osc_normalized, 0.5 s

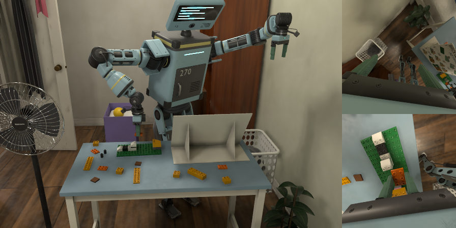R 138 -457 97, 1 0 -100, -78 62 -1, 31. L 529 282 513, 0 0 -100, 0 -100 0, 110. Base. Camera 1421 -1270 828, -71 59 -38, 64 77 0

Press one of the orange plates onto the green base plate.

[-0.038, 0.074, -0.281, 0.009, -0.003, 0.108, 0.99, 0.000, 0.000, 0.000, 0.000, 0.000, 0.000, -1.00, 0.000, 0.000, 0.000]
